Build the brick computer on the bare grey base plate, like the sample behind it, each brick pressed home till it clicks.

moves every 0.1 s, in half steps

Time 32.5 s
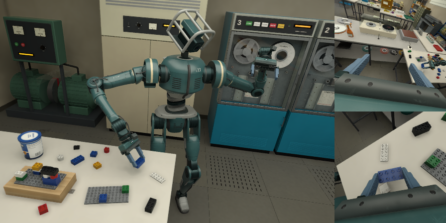C526 R478688477552580471451500413062e407613547 L635577531474543413404497527110e664622607

R435498444500538500500
R435500444500538500500
R433500445500538500500
R433500445500538500500
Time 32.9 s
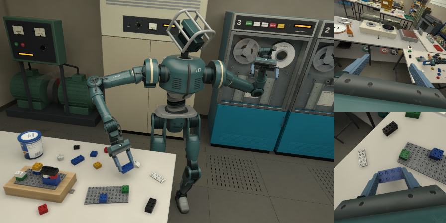C526 R464688465542580458429501430062e407612547 L635577531475543413404497527110e664622607

R436500446500536500500
R436502446498536500500
R433504445498538500500
R434504447500538500500
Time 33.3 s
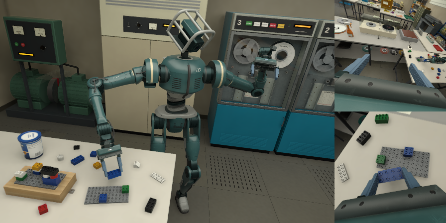C526 R450689453530580448412501452062e408613546 L635577531475543413404497527110e664622607

R434504447500538500500e509508482
R434508449500538500500
R436514450498536500500
R441524456500534500500
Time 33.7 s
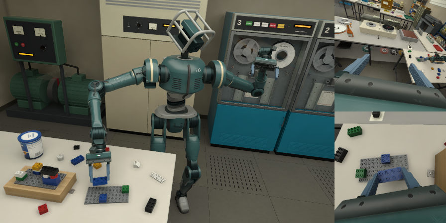C526 R437691442515580442403501477062e410616542 L635577531475543413404497527110e664622607

R455528465500528502500
R474530480500518502500
R488524492
R496512499500502500500
